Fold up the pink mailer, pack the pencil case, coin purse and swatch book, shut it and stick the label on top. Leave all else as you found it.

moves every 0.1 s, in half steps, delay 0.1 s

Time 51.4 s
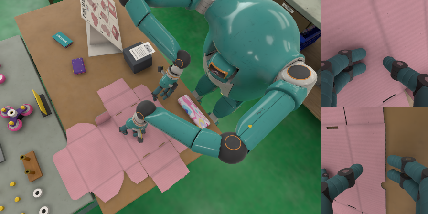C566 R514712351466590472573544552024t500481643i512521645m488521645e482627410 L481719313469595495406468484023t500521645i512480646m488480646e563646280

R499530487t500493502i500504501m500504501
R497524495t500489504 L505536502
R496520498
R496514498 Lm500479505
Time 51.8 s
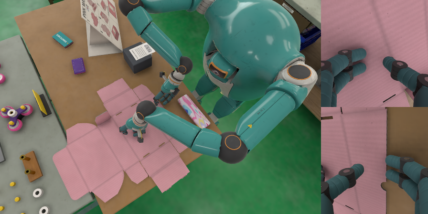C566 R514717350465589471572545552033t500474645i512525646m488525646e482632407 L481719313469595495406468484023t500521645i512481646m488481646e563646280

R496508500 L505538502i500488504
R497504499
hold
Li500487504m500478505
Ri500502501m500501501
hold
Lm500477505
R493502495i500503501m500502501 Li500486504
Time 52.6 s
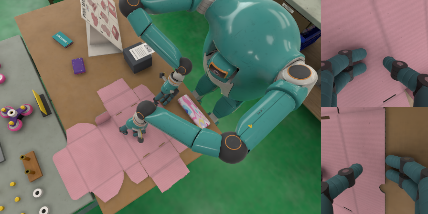C566 R514718350465589471572545552032t500474646i512524646m488524646e482632407 L481719313469595495406468484023t500521645i512481646m488481646e563646280

R489502493
R486502492i500503501 Lm500476505
R486502492m500502501
R487504494i500503501
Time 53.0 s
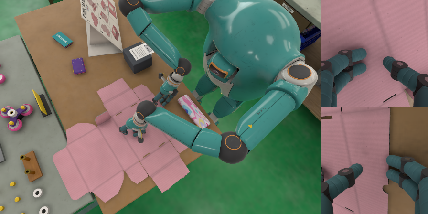C566 R512717349465589472572545552034t500474646i512525646m488525647e482632407 L481719313469595495406468484023t500521645i512481646m488481646e563646280

R486504492 Li500485505
R485506490i500501501 Lm500475506
R485506490
R485504490i500499501m500498500 Lm500475505
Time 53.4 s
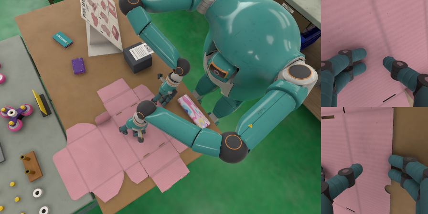C566 R512717348466590472573544553037t500474646i512528647m488528647e482631408 L481718313469595495407468484023t500521645i512481647m488481647e563646280

R486504492i500498501 Li500485504
Ri500497501 Li500484504
Ri500495500m500495499
Ri500494500m500494499 Lm500474504
Rm500494499
Ri500493500m500493499
R489504493494502506500i500492499
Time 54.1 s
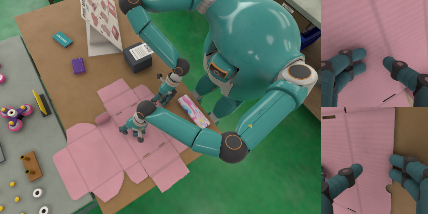C566 R511717348466590472573544553037t500474646i512529647m488528647e482631408 L481718313469595495407468484023t500521645i512481647m488481647e563646280

R489502493493502508500i500491499m500492498e502500492
R488500491492500509500
R488498491492500509500i500491499m500491498 Li500483503m500473504
R488500491492500509500i500490498m500490498
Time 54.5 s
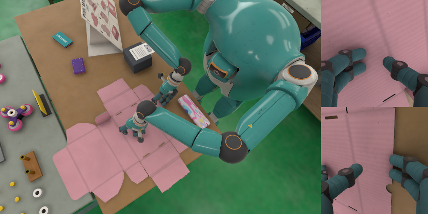C566 R512716348462587469571549551037t500474646i512529648m488529647e482631407 L481718313469595495407468484023t500521645i512480647m488481647e563646280

R486500492493500508500i500488498m500489498
R485500490495500507500
R485498490495500507500i500487497m500488497
Ri500486497m500487497
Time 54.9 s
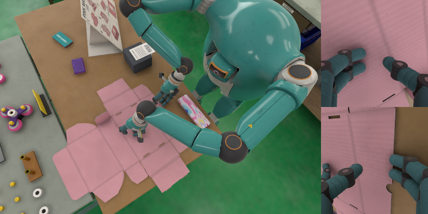C566 R512716348459585467569553550038t500474646i512529648m488529647e482632406 L481718313468595495407468484024t500521645i512480647m488480647e563646280

hold
Ri500485496m500486496
Ri500484496
Ri500484496m500485496
R484498488i500484496 Li500484503
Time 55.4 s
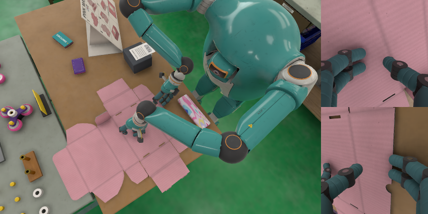C566 R512716349459585467569553550036t500474646i512528647m488527647e482632406 L481718313468595495407468484024t500521645i512480647m488480647e563646280

R484494488i500484496m500485497
R483492487497502502500i500484496
R483490487i500484496
R483490487i500484495m500485496
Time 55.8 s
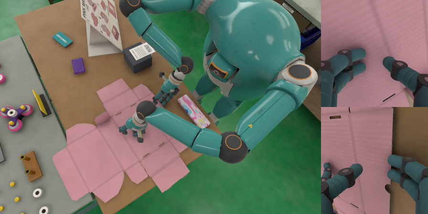C566 R512715349459585467569552550035t500474646i512526647m488526647e482631407 L481718313468595495407468484024t500521645i512480647m488480647e563646280

R482488485498500501500i500484495
R482488485i500484495 Lm500473503
R481486483498502501500
R482490485i500484496 L508540502
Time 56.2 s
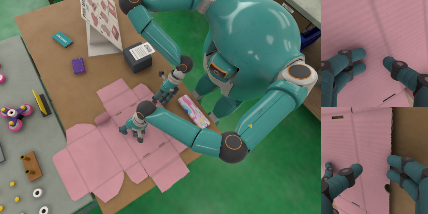C566 R512713349461586468570550551034t500474646i512525646m488525646e482629408 L481719313468595495407468484023t500521645i512480646m488480646e563646280

Li500484504m500473504
hold
Rm500487497
R482496485498500504500
R478488482500500500500 Lm500472504
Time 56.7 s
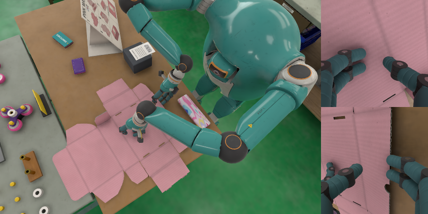C566 R511712348461587469571550550033t500474646i512525646m488524646e482629408 L481719313468595495407468484023t500521645i512480646m488480646e563646280

R475480480501500497500
R474476478501502497500m500487497e502472508
R470474476501502497500
R469476474i500485496
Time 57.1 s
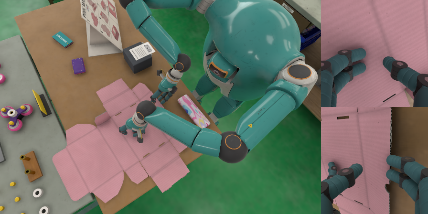C566 R510708347465589472572545552033t500474646i512524647m488524646e482623410 L481719312468595494407468484023t500521645i512480646m488480646e563646280

R471478477
R490490499m500489498 Li500484505m500472505
R512502521i500490498m500493499
R529528532i500504501m500504501e498518492 Lm500471505
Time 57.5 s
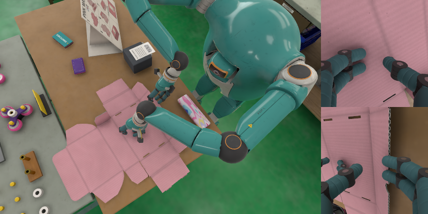C566 R508704347465589472573545552022t500474646i512513643m488514644e482622412 L481719312468595495407468484024t500521645i512480646m488480646e563646280

R528546525i500511503m500510502e497532483
R519556512i500512503m500510502e498542480 Li500484504
R503548501i500508502m500507501e498538488
R486530492e498518497
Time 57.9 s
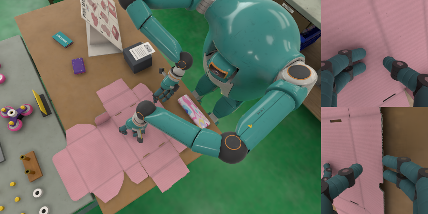C566 R513713351464589471572546551031t500474646i512522646m488522646e482629408 L481718312468595495407468484024t500521645i512480647m488480647e563646280

R475506484
R473480481i500501500 Lm500471504
R476466482
R472458479
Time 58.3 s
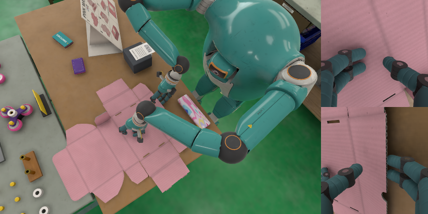C566 R509713348464589471572546551034t500474646i512525647m488526646e481627410 L481718312468595495407468484024t500521645i512480647m488480647e563646280

R466460476499500498500
R452468477494498494500e495474540
R440476479490496490500m500496500e492482555
R434486473493498488500i500495499m500495500e492490546
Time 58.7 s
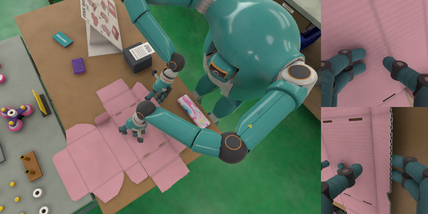C566 R502705344467589468573545551037t500474646i512528647m488529647e481621418 L481718312468595495407468484024t500521645i512480647m488480647e563646280

R436496465502500487500m500493499e497496515
R442504462507500492500i500494499m500493499e501502493
R448514465508500493500i500494499m500493499e503506480
R456520472i500494499
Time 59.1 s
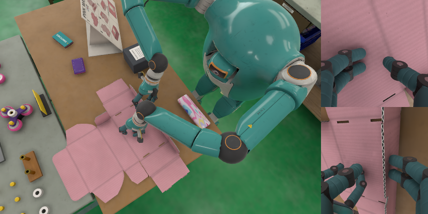C566 R491704338475592470576538552035t500474646i512527647m488526647e481622418 L481718312468595495407468484024t500521645i512480647m488480647e563646280

R464518477502500499500i500494499
R478514485m500495499 Lm500471503
R490504494t500496500i500498499m500500499
R509482516503500498500t500492500i500503499m500507499
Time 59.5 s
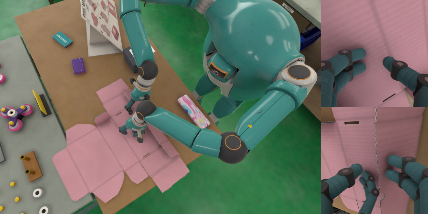C566 R486707334476593471577536553034t500473646i512526647m488523646e481623416 L481718312468595495407468484024t500521645i512480647m488480647e563646280

R523460537509500495500i500505500m500510500
R524452562511500491500i500506500m500509500
R519458581511500491500t500498500i500505500m500507500
R523478593513500490500t500494500i500508500m500507500e501474571
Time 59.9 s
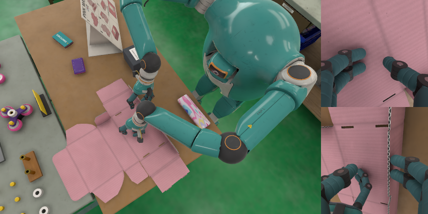C566 R490698344480595476578530555048t500467646i512532646m488532646e481616426 L481718312468595495407468484024t500521645i512480647m488480646e563646280

R534502596513500490500i500506500e503480565
R540518595513500490500 Lm500470503
R541524592511500491500
R536532588512500493500
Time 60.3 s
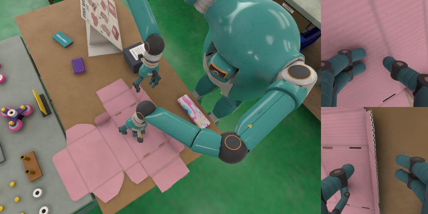C566 R498699365486598484580521557059t500461646i512538646m488538646e481614440 L481718312468595495407468484024t500521645i512480647m488480646e563646280

R528540574512500493500
R507554540
R485564506e491528489 Li500484503m500471504
R483544494e494518485
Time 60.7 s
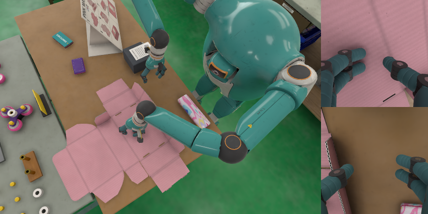C566 R503708378489599490580515558060t500461646i512538646m488538646e480620443 L481718313468595495407468484024t500521645i512480647m488480646e563646280

R493516495
hold
R497500499
hold
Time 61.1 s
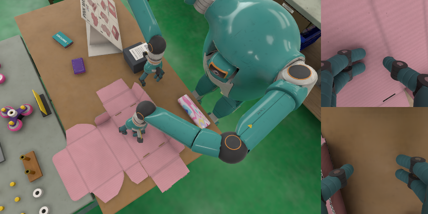C566 R501712377489599490580515558060t500461646i512538646m488538646e480621442 L481718312468595495407468484024t500521645i512479646m488479646e563646280

hold
R467496491497500502500
R440490479491500508500 Li500485504
R436486465485500513500 Lm500472504
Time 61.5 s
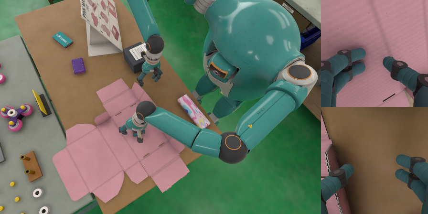C566 R495711375487598487580518557060t500461646i512538646m488538646e480620445 L481718312468595495407468484024t500521645i512479646m488479646e563646280

R449486451482498517500
R471490436480498518500e497500470
R493496428480500518500e494508448
R516502427482500517500t500498500
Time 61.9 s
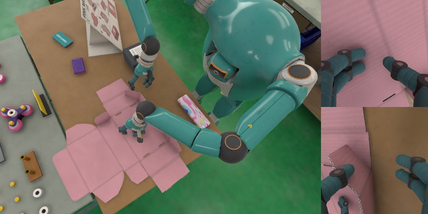C566 R488708362474593474576536554059t500462645i512538646m488538646e479621440 L481718312468595495407468484024t500521645i512480646m488479646e563646280

R531508434486500515500t500504500i500496500m500496500 Lm500472505
R537508444491500512500t500512500i500488500m500488500
R535508452499500507500t500512500e502510430
R523504459508500498500t500498500i500488500m500488500e509496435
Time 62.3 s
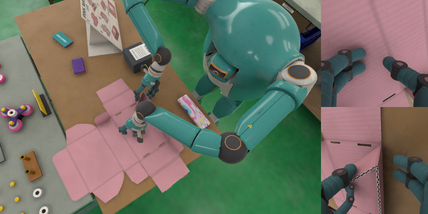C566 R495709350466589468573546551042t500470646i512530646m488530646e479626425 L481718312468595495407468484024t500521645i512480647m488480646e563646280

R509500467516502491500i500488500m500489500 Lm500472504
R497498479520502482500i500488500m500489500
R492498486521500476500t500508499i500501500m500501500
R492498491513498483500t500516498i500501499m500501499 Li500485504
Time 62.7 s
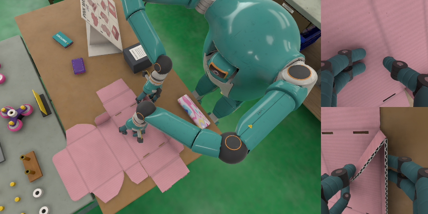C566 R496709345478596482578528556037t500468645i512522647m488522647e480623418 L481718312468595495407468484024t500521645i512480647m488480646e563646280

Rt500520496i500499498m500498498
Rt500513496i500493497m500493497
Rt500509498i500488497m500488497
Rt500504500i500488497m500488497
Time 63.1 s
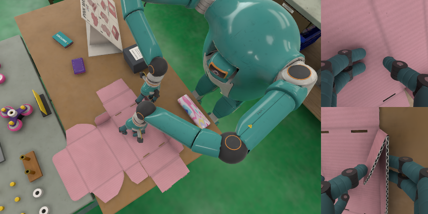C566 R496709345479596482578527557019t500483642i512519645m488519645e480623417 L481718312468595495407468484024t500521645i512480647m488480647e563646280

Rt500503500i500490497
Rt500503500i500493499m500494499 Lm500473505
Rt500501500i500498500m500498500
R493500495i500501500m500501500
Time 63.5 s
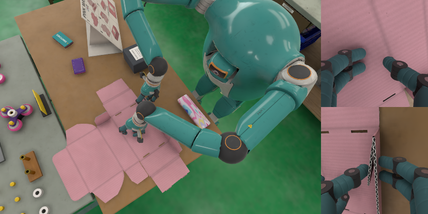C566 R496709345479596482578527557011t500485643i512513645m488513644e480623417 L481718313468595495407468484024t500521645i512480647m488480647e563646280

R489498493
R488488495498500504500t500498500i500502500m500502500
R491478500495500507500t500497500i500502500m500502500 Lm500472504
R498468508493500508500t500495500i500503500m500503500
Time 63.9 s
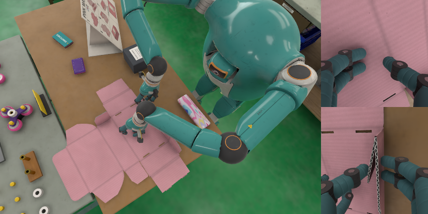C566 R495706345476595480577531556017t500483643i512517645m488517645e480622418 L481718313468595495407468484023t500521645i512480647m488480647e563646280

R502462512494500506500t500491500i500508500m500508500
R505460513494500506500t500489502i500510501m500510501e505468520
R505462513496498505500t500496502i500505501m500504501 L508540502
R484470516497486499500i500501501 L507532501
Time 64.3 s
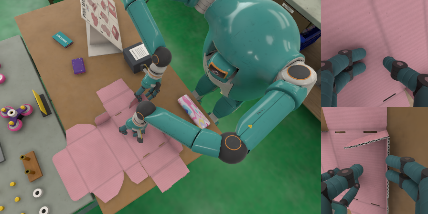C566 R496697348472593476575537555035t500473645i512526646m488525646e481616423 L481718313468595495407468484023t500521645i512480647m488480647e563646280

R459480521500472496500 L504524500501498497500
R448486525501464493500t500500501 L502516496i500484503
R448486525501464493500t500499500m500500501 L502510496499496498500
R448486522499464494500 L504504495i500488502
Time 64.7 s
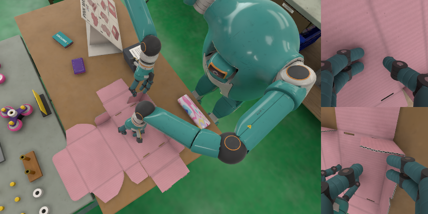C566 R487693353482594470562534571033t500474646i512525646m488524646e481615438 L480717312469595495407468482031t500521645i512473649m488473649e562646280

R450488521499464494500m500501500 L503500494499498498500i500493501m500481502
R451492523499464494500 L502496492499498498500i500498500m500486501
R452494525498462497500e506506538 L502492487500496500500i500509498m500492500
R454498524496462498500e505506534 L511494480i500512497m500499499
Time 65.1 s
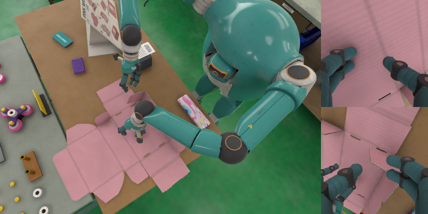C566 R476691358494594466542533584034t500474645i512525646m488525646e482617449 L480715310470595494407469481040t500521645i512469649m488459651e563644279

R457502522497462499500 L520498470i500511497m500513498
R462508522497464499500 L523506468m500518497
R462510522496464500500 L520508470m500517497
R463514521494462501500 L513512483i500501500
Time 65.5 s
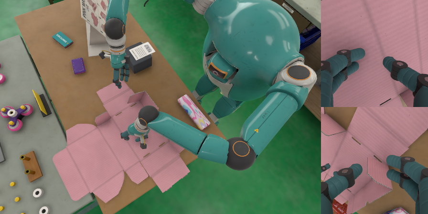C566 R468691363504593463518536592034t500474645i512525646m488525646e482620454 L485715304469595494407469480027t500521645i512479646m488475648e568644274

R463516521495462503500 L506516494
R466518521495464503500 L502518499499500498500
R468518521495464503500 L501516497
R468520521495464503500 L500514500m500501500
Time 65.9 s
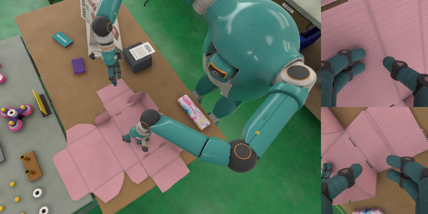C566 R461694367512592461492540592034t500474645i512525646m488525646e482625456 L485718303470595494407469480024t500521645i512480646m488479647e568645274

R467520519493464504500 L500514500
R467522519493464504500 L501516502
R467522519493464504500 L500520500
R467522519493464504500 L498524501i500499501
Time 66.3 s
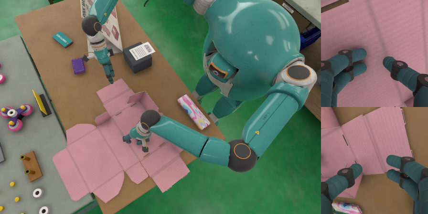C566 R454698371519590461467543584034t500474645i512525646m488525646e481630455 L486719303470595494407469480022t500521645i512481645m488482645e568646274

R469522518495466503500e493518483 L498526501m500497501
R480516509497478502500 L497526499i500497502m500496502
R491506500 L497524499i500495503m500494503
Li500494504m500493504
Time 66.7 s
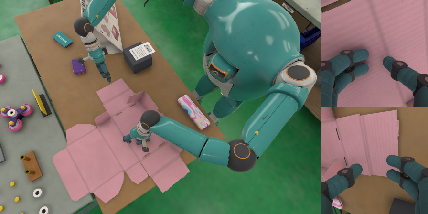C566 R450700374524589462453545576034t500474645i512525646m488525646e480633453 L486719303470595494407469480019t500521645i512484644m488484644e568646274

Li500493504m500492504
R497502499 Li500492504m500491504
Li500491505m500490505
Li500490505m500489505
R495502498 Li500490505m500488505
Li500489504
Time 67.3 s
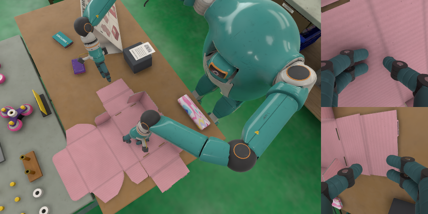C566 R450700374524589462453545576034t500474645i512525646m488525646e480633453 L485719303470595494407469480020t500521645i512483646m488484646e568646274

Li500489504m500487504
Li500488504
Lm500486504
R494518501500496500500 L500530500i500487504
R487550505498486501500 L500534500m500485504e498510504
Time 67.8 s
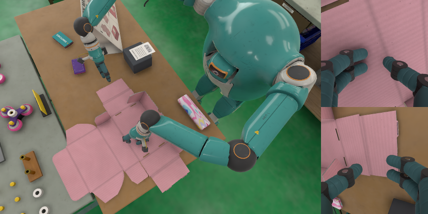C566 R450702374524590463453545576034t500474645i512525646m488525646e480633453 L485719303469595494407469480021t500521645i512482646m488482646e568646274

R487556505498486501500 L502538499i500487504e498510504
R491532500 Li500486504m500484504
R495508498500498500500 Li500486505m500484505
R496502498 Li500485505m500483505
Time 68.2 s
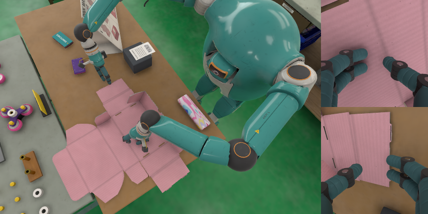C566 R448709375526589463447545572034t500474645i512525646m488525646e479638450 L485719303469595494407469480021t500521645i512482646m488483646e568645274

hold
R498512497 Li500484505m500482505
R502532495 Lm500481505
R503542494 Li500483505
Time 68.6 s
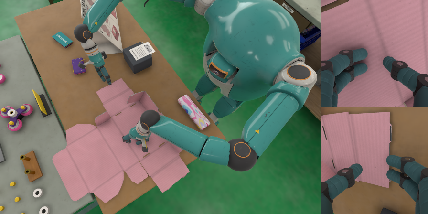C566 R449712375526589464447545572034t500474645i512525646m488525646e479639450 L485719303469595494407469480021t500521645i512482646m488482646e568645274

R503536494 Lm500480505
R502524492 Li500482505
R503516489 Lm500480505
R504508486 Li500482505m500479505
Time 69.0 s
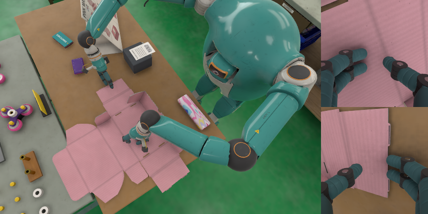C566 R450717373526589464447545572034t500474645i512525646m488525646e478642449 L485719303469595494407469480022t500521645i512482646m488482646e568645274

R505504485 Li500482505
R506502487 Li500481505m500479505
R503502489496500498500m500498500 Lm500479505
R502502492493500495500
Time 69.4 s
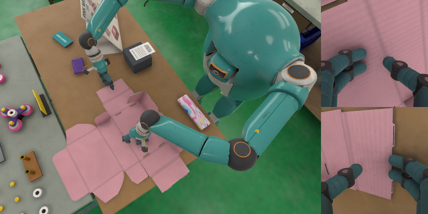C566 R451717373526589463448546572037t500474645i512528647m488528647e478641449 L485719303469595494407469480023t500521645i512481646m488481646e568645274

R502500492493498495500i500496500m500496500 Li500481505m500478505
R502500492494498494500i500495500m500495500
R502500492494500494500i500494500m500494500
R502500492494500494500i500493499m500493499
